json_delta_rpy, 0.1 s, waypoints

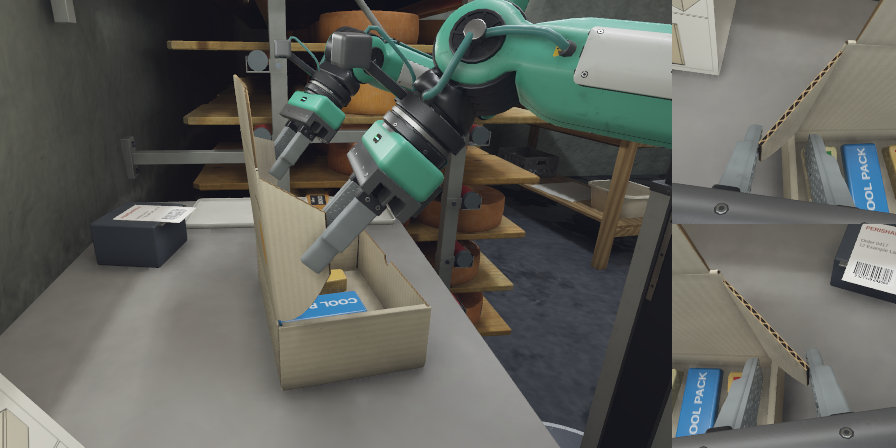R 574 -174 176, 64 12 -76, 19 -98 0, 37. L 574 123 174, 63 -13 -76, -19 -98 0, 37. Base. Camera 656 484 337, -25 -90 -36, -97 26 1

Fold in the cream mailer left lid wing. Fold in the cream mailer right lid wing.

{"right": {"position": {"x": -10.7, "y": 19.1, "z": 0.2}, "rotation": {"roll": 0.0, "pitch": 0.0, "yaw": -10.0}, "grip": 0.22}, "left": {"position": {"x": -11.1, "y": -19.5, "z": -0.8}, "rotation": {"roll": 0.3, "pitch": -0.4, "yaw": 10.0}, "grip": 0.22}, "base": {"forward": 0.1, "left": -0.1, "turn_left": 0.0}}
